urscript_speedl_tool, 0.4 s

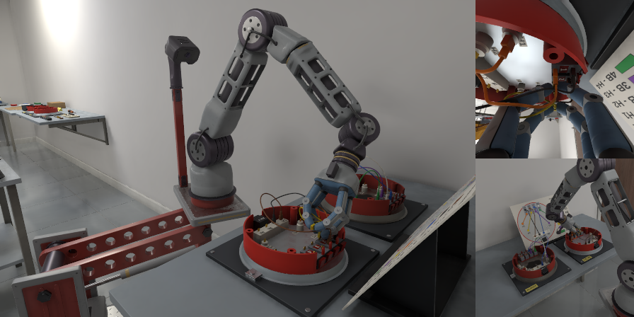R 168 330 612, -48 71 -51, 72 -1 -69, 4, tips 18 -9 144, 18 11 148, -18 9 146, -18 -8 147. Base. Camera 414, -1 27 96, 100 2 0

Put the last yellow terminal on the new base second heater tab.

speedl(in_tool([-0.001, 0.000, 0.003, 0.00, 0.00, 0.00]), a=5)
rq_move(255)
set_thumb([0.000, -0.002, 0.010])
set_index([0.000, -0.012, -0.001])
set_middle([0.000, 0.000, 0.000])
set_ring([0.000, 0.000, 0.000])
set_base([0.000, 0.000, 0.000])
